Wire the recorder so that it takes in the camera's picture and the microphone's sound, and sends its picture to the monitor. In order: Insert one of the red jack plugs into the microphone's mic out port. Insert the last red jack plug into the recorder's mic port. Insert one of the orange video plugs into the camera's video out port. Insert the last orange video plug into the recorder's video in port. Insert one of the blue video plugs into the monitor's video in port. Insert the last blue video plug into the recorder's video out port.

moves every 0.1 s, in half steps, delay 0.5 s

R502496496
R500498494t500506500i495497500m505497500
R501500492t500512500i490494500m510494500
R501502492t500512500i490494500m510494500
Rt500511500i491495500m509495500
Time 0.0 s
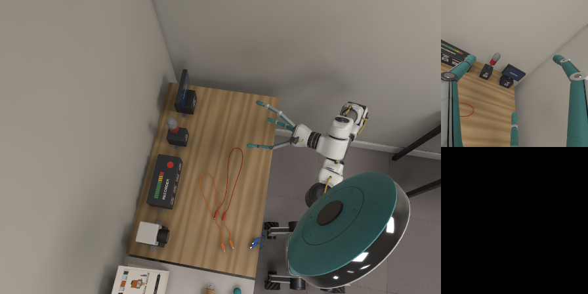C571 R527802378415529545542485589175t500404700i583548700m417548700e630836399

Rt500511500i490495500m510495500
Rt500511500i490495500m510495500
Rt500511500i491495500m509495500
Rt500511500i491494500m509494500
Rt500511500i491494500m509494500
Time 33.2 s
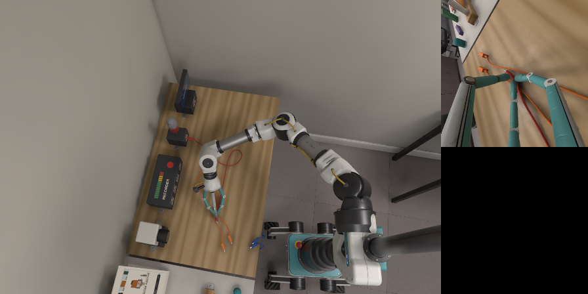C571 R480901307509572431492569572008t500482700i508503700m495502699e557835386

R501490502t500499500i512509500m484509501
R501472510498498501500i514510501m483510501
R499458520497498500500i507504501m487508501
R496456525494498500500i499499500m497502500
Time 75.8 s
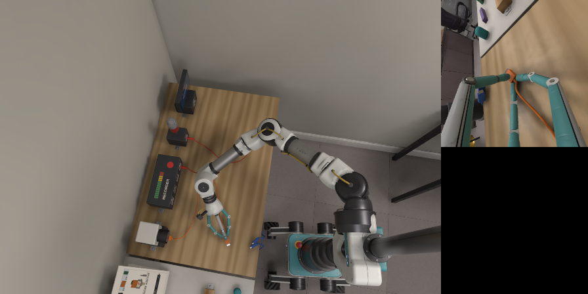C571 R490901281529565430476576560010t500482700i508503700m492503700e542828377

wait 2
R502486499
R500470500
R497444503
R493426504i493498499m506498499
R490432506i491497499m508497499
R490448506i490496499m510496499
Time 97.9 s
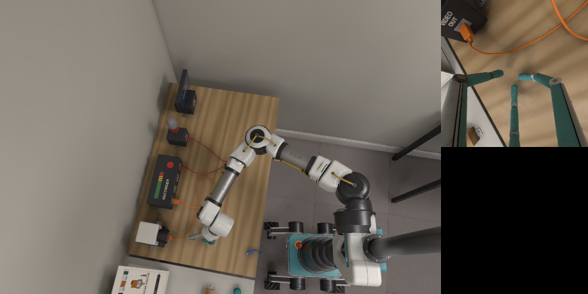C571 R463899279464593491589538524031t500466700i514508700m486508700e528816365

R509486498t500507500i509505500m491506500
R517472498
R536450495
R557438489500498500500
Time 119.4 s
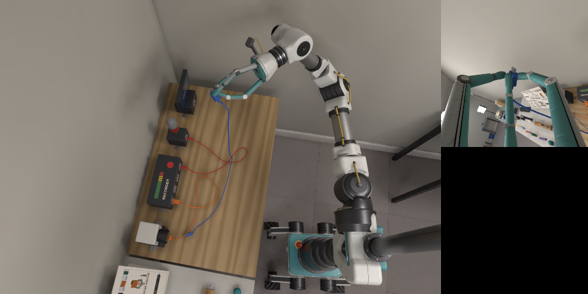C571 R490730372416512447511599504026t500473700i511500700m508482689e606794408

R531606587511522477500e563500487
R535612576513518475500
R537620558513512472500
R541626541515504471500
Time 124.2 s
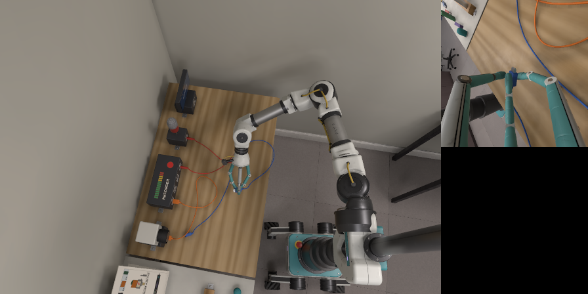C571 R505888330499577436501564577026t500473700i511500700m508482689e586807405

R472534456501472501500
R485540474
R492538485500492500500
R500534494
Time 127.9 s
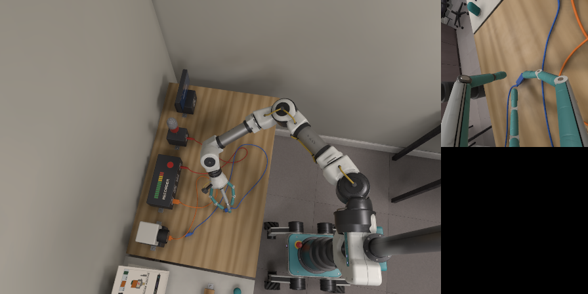C571 R494893312524577441471564571040t500474700i523513700m478513699e555813392

R513488497504546504500
R514488495502550506500
R514490495502552506500
R513492494500552506500
R513494494500552506500
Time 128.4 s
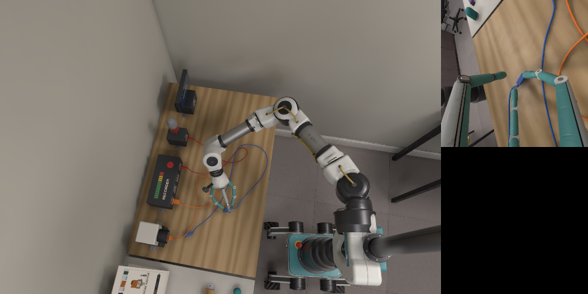C571 R494892312517578439479563575040t500474700i523513700m478513699e561812396

R513498494500550506500
R513498494498550507500
R512500492495552507500
R513502491495552507500
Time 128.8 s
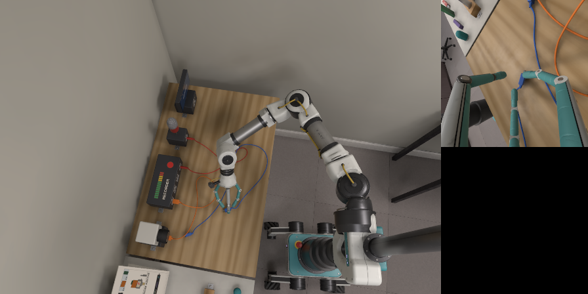C571 R495890311495579439501561579040t500474700i523513700m478513699e573809401

R513504491495552507500
R513506491495550507500e517488504
R512506489492546507500
R508504491494536505500
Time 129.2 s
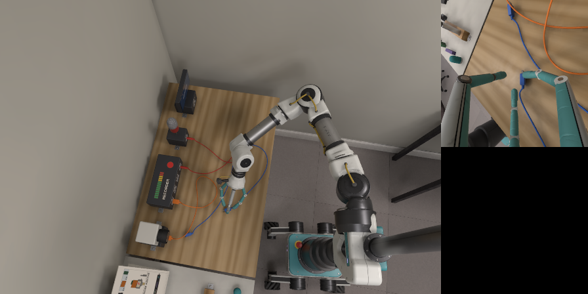C571 R495890311473578444523562575040t500474700i523513700m478513699e583807405

R503504492497524505500
R491508489508504509500
R480512486518486514500
R475512487523474517500
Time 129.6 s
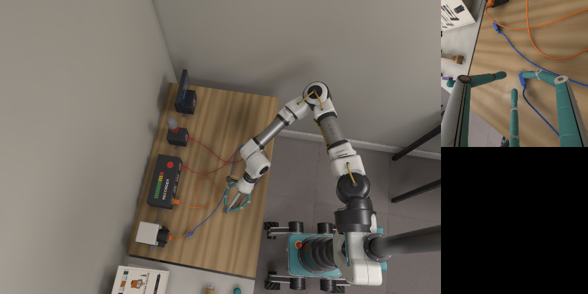C571 R496891311452574453542566562040t500474700i523513700m478513699e586805406

R481510493523470517500
R490502501516478512500
R494498508
R495496512
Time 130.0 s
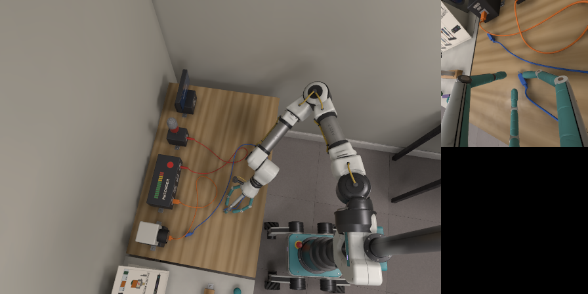C571 R495893310444572459545568557040t500474700i523513700m478513699e583806405

R495496515
R493496517
R493494517
R493496517
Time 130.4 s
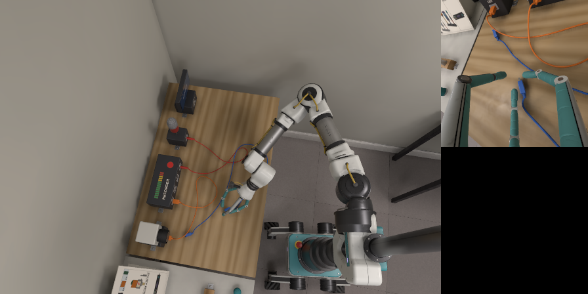C571 R491894309444572459529564571040t500474700i523513700m478513699e581806404

R495500518
R495506518
R495508515
R498506510499504498500
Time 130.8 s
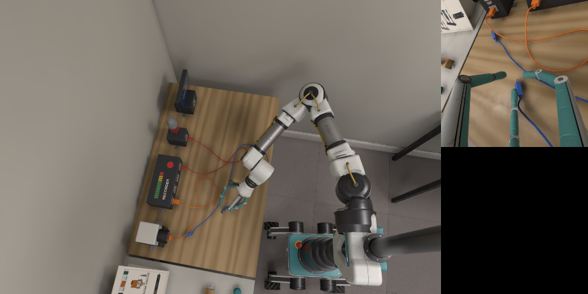C571 R490894312444572459529564571040t500474700i523513700m478513699e583806405

R504500505496508495500
R513490502489514491500
R523480501484522488500
R535480501478528484500
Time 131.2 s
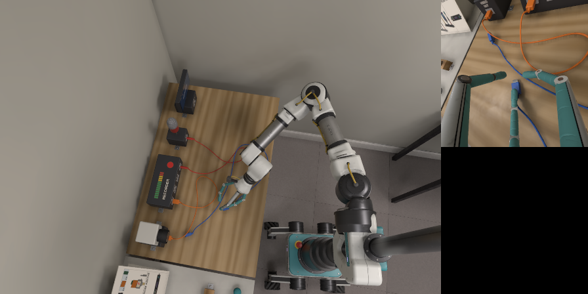C571 R488894316444572459529564571040t500474700i523513700m478513699e584806405

R544484496477530483500
R549490495477530483500
R547494493478526484500
R534498494486518491500
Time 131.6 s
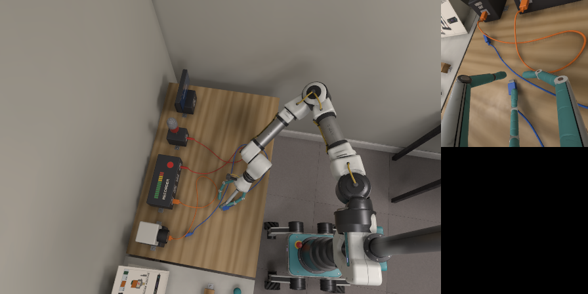C571 R489894318444572459536565567040t500474700i523513700m478513699e587805406

hold
R505498493499502498500
hold
R500498497
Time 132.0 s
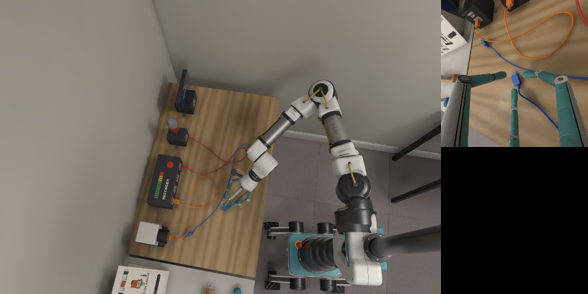C571 R496892318444572459553569549040t500474700i523513700m478513699e594805407

hold
hold
hold
hold
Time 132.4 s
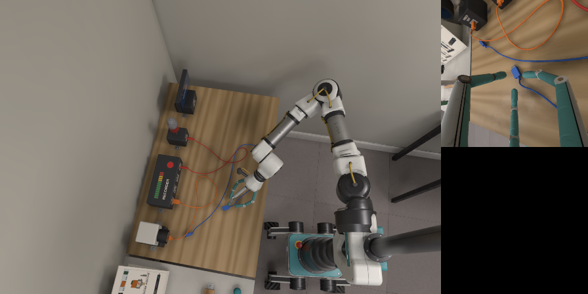C571 R499892317444572459558569542040t500474700i523513700m478513699e595804407

hold
R503500495
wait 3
R503498495500504500500t500503500i497498500m502499501
R502500493500506500500t500506500i495497500m504498501
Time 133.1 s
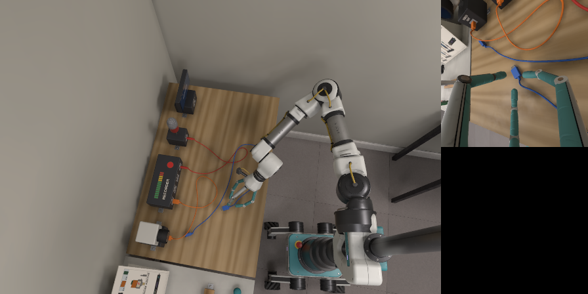C571 R499892318444572459558569542040t500474700i523513700m478513699e595804407

R502502490500514500500i495497500m504498500
R501502489500520500500t500505500i496497500m505497500
R501504486501526502500t500509497i488493496m512493496
R501504486500530503500t500502500i498499500m502499500e468506494
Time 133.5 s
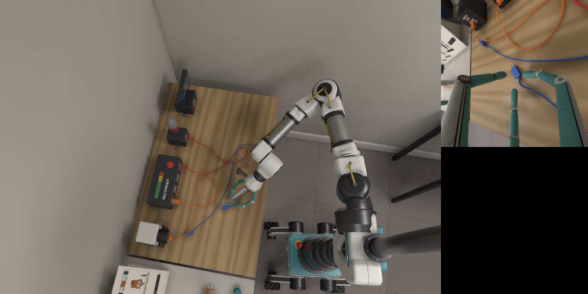C571 R499892317444572459558569542040t500474700i523513700m478513699e595805407

R500504484500532503500e458508492
R497504484500532503500i505503502
R495506486500528500500
R495510488500522500500
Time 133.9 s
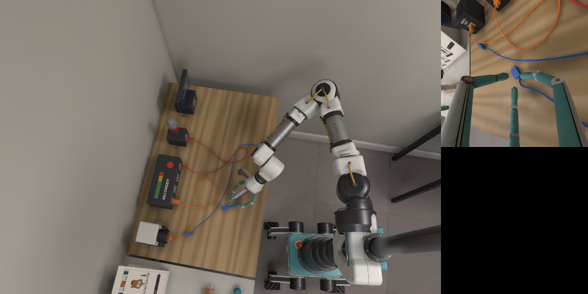C571 R499893317440572464562569537026t500481700i517509700m483510700e592805406

R495516494
R496522495
R495522497
R496520496
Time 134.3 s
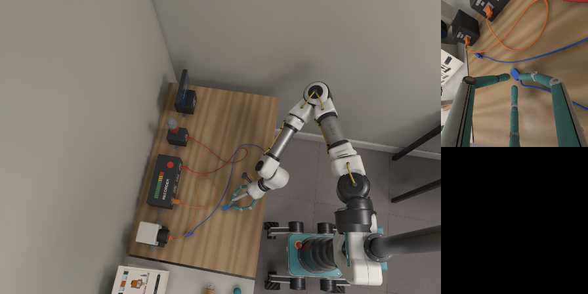C571 R498894315434571476567571524023t500482700i515509700m484509700e583808405

R496516495
R499514496
R500510497
hold
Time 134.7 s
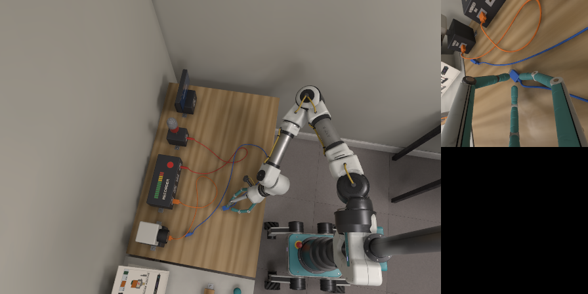C571 R497898314432571481568571519024t500482700i516509700m484509700e579810403

hold
Ri500504501m499503501
Rm499504501
Ri486495499m514495499
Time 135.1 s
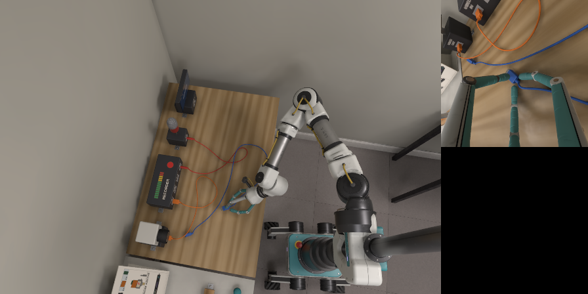C571 R496901314432571481568571519022t500482700i516507699m484508699e577812402

Ri485496499m514496500
Ri489497500m510497500
R502498499i492500499m506500500
hold
hold
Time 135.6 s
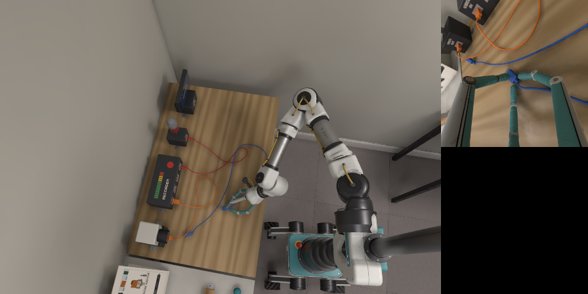C571 R496901314432571481568571519019t500482700i513506699m487506699e577812402

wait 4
R502486499
R502470499
R500444503
R499426508
R499430511
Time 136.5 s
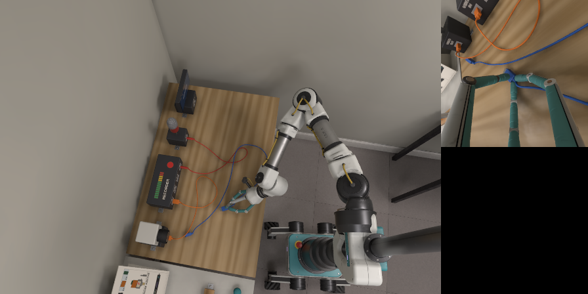C571 R496901314432571481568571519010t500482700i508503700m492503700e577812402

R498448513
R498472507
hold
R502496499
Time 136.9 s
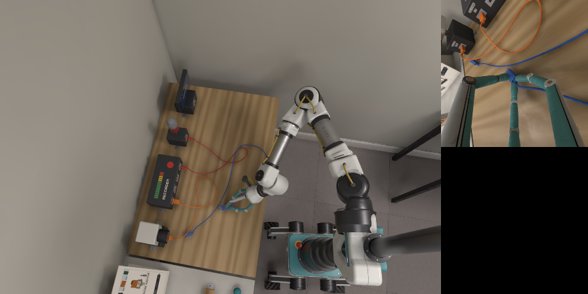C571 R496893315432571481568570519011t500482700i507504700m492504701e580809404

hold
hold
hold
R499498511500506503500
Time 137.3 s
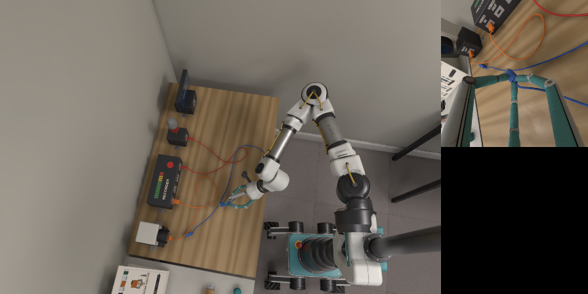C571 R495887317432571481568570519011t500482700i507504700m492504701e584806405

R498496528500514503500
R495494561498526504500
R493494589498536507500
R490494618498542507500
R487494634498540507500
R484494645500534506500
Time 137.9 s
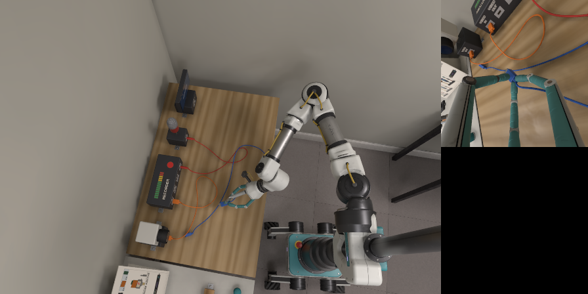C571 R495887318431570482568571518011t500482700i507504700m492504701e586806405

R484498648500526506500
R484500648500516503500
R482502649500510503500e578482501
R483502651e567488500
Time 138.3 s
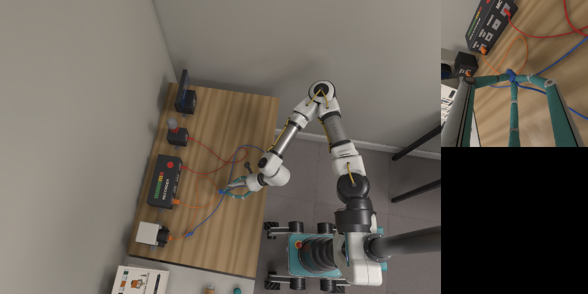C571 R493886336427568497568573502011t500482700i507504700m492504701e596804407

R483502651501504502500e553490496
R483500651
R485502646500502500500
R484502636
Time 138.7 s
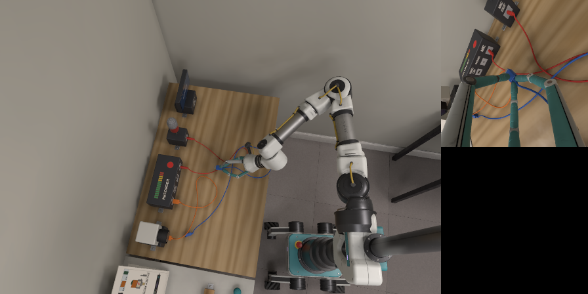C571 R489886364425566507566575491011t500482700i507504700m492504701e610800408

R485500625500504503500
R486498614
R486498608e490514504
R486498605503502503500
